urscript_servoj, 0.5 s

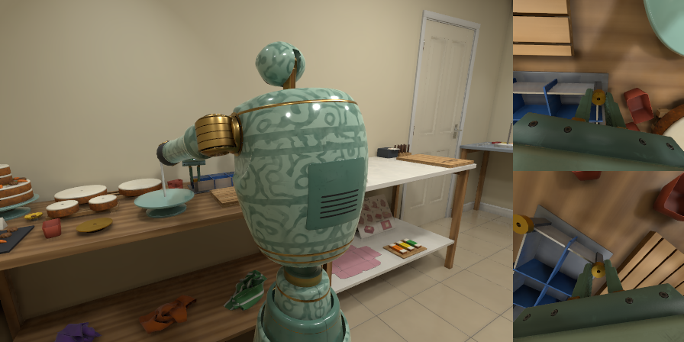R joints 80 1 -53 49 96 -127 125, 621 -69 920, 0 1 -100, -68 -73 -1, 22. L joints 82 24 -63 61 109 -124 -116, 620 216 922, -1 1 -100, 20 98 0, 22. Torso joints 294. Base. Camera -572 416 1222, 89 -40 -22, -42 -91 -3
servoj([1.3954, 0.0224, -0.9256, 0.8540, 1.6819, -2.2138, 2.1773]) # right
rq_move(203) # right
servoj([1.4248, 0.4136, -1.0967, 1.0724, 1.9045, -2.1579, -2.0331]) # left
rq_move(203) # left
set_torso([0.294])
set_base([0.000, 0.000, 0.0000])

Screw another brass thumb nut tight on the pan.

servoj([1.4040, 0.0320, -0.9450, 0.8530, 1.7075, -2.2039, 2.7925]) # right
rq_move(255) # right
servoj([1.3921, 0.3967, -1.0224, 1.0766, 1.8725, -2.2102, -2.6260]) # left
rq_move(255) # left
set_base([0.000, 0.000, 0.0001])
